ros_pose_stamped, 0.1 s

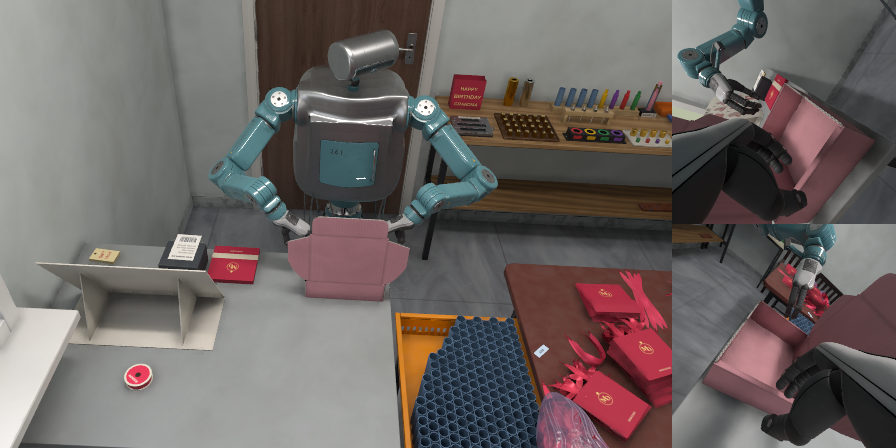R 531 -147 896, -2 0 -100, 26 96 0, 35, tips 15 22 124, 21 72 125, 4 71 125. L 528 123 885, 34 -5 -94, 1 100 -5, 36, tips 15 -22 124, 21 -74 126, 4 -73 126. Base. Camera 1774 -56 2041, -77 1 -64, -2 100 5
right_pose: {position: {x: 0.5306, y: -0.1472, z: 0.8961}, orientation: {x: -0.132, y: -0.991, z: 0.001, w: 0.009}}
right_gripper: {position: 0.0348}
right_thumb: {thumb_x: 0.0148, thumb_y: 0.0220, thumb_z: 0.1243}
right_index: {index_x: 0.0209, index_y: 0.0724, index_z: 0.1251}
right_middle: {middle_x: 0.0037, middle_y: 0.0712, middle_z: 0.1248}
left_pose: {position: {x: 0.5279, y: 0.1235, z: 0.8854}, orientation: {x: 0.001, y: 0.984, z: -0.025, w: 0.174}}
left_gripper: {position: 0.0363}
left_thumb: {thumb_x: 0.0153, thumb_y: -0.0223, thumb_z: 0.1245}
left_index: {index_x: 0.0214, index_y: -0.0739, index_z: 0.1258}
left_middle: {middle_x: 0.0037, middle_y: -0.0732, middle_z: 0.1256}
base: {forward: 0.0000, left: 0.0000, turn_left: 0.000}

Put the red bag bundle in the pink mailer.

right_pose: {position: {x: 0.5366, y: -0.1781, z: 0.8851}, orientation: {x: -0.235, y: -0.972, z: 0.010, w: 0.018}}
right_gripper: {position: 0.0405}
right_thumb: {thumb_x: 0.0148, thumb_y: 0.0195, thumb_z: 0.1243}
right_index: {index_x: 0.0209, index_y: 0.0750, index_z: 0.1255}
right_middle: {middle_x: 0.0037, middle_y: 0.0742, middle_z: 0.1248}
left_pose: {position: {x: 0.5214, y: 0.1514, z: 0.9154}, orientation: {x: 0.002, y: 0.985, z: -0.026, w: 0.173}}
left_gripper: {position: 0.0631}
left_thumb: {thumb_x: 0.0153, thumb_y: -0.0073, thumb_z: 0.1244}
left_index: {index_x: 0.0214, index_y: -0.0869, index_z: 0.1258}
left_middle: {middle_x: 0.0037, middle_y: -0.0872, middle_z: 0.1256}
base: {forward: 0.0001, left: 0.0000, turn_left: 0.000}
